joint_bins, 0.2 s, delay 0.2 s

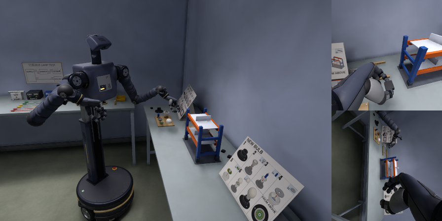R joints 15 61 16 115 98 -84 -73, 469 -348 382, 58 1 -82, 3 100 3, 24, tips 15 28 124, 24 67 126, 6 66 126, -10 40 66, -21 39 60. L joints 0 28 15 119 20 -74 60, 521 385 206, 42 -35 -84, -66 -75 -2, 12, tips 15 -27 124, 15 -63 126, 7 -45 64, -10 -43 56, -22 -41 51. Torso joints 820. Base. Camera 1306 -990 855, -50 78 -38, 84 55 3

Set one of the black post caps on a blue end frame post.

128 128 128 128 128 128 128 63 128 128 128 128 128 128 128 128 128 128 128 128 128 128 128 138 129 123 126 126 121 130 0 128 128 128 128 128 128 128 128 128 128 128 128 128 128 128 128 128 128 128
